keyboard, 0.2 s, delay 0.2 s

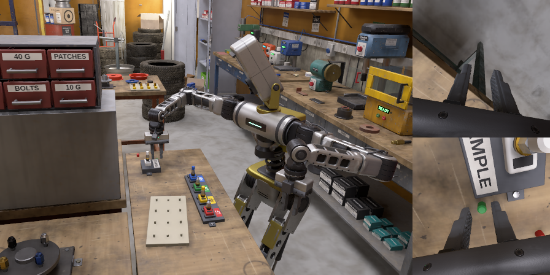R -213 727 1593, 1 100 0, -97 1 -26, 29. L 297 635 1011, 0 100 0, 73 0 -68, 29. Base. Camera 757, 1 36 93, 100 -4 0

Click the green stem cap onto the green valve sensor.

R> f5
